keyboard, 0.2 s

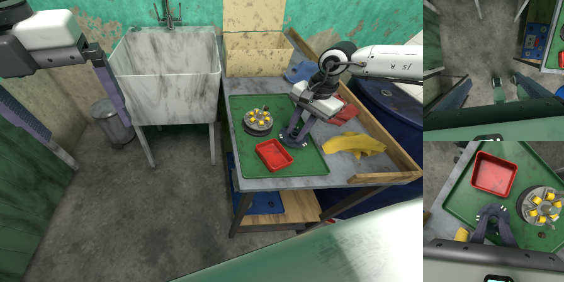R 286 453 397, 0 100 0, -54 0 84, 31. L -227 231 221, 0 100 0, 96 0 28, 128. Camera 489, 0 78 63, 100 0 0

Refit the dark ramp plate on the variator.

R> a6 r37 w4 x12
